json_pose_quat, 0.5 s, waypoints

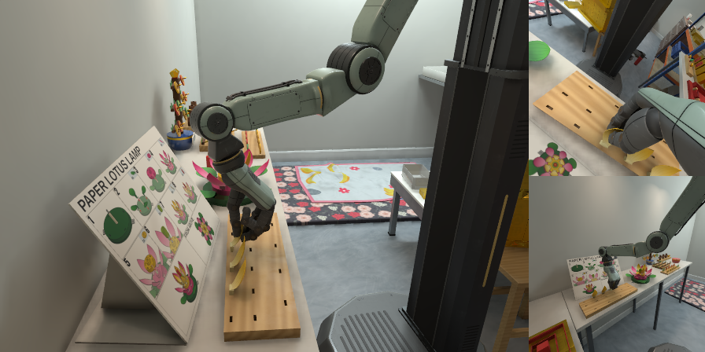R 542 126 71, 29 -4 -96, -95 12 -29, 0, tips 20 48 148, 31 63 150, 8 64 150, -14 48 74. Base. Camera 638 878 517, -18 -91 -38, -98 19 0
{"arm": {"position": [0.542, 0.126, 0.071], "rotation": [0.095, -0.655, 0.742, -0.112], "gripper": 0.000, "thumb": [0.020, 0.048, 0.148], "index": [0.031, 0.063, 0.150], "middle": [0.008, 0.064, 0.150], "ring": [-0.014, 0.048, 0.074]}, "base": [0.000, 0.000, 0.000]}

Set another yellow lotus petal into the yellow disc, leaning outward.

{"arm": {"position": [0.545, 0.102, 0.107], "rotation": [0.083, -0.580, 0.798, -0.138], "thumb": [0.020, 0.055, 0.146], "index": [0.030, 0.058, 0.149], "middle": [0.008, 0.062, 0.148], "ring": [-0.014, 0.049, 0.070]}}
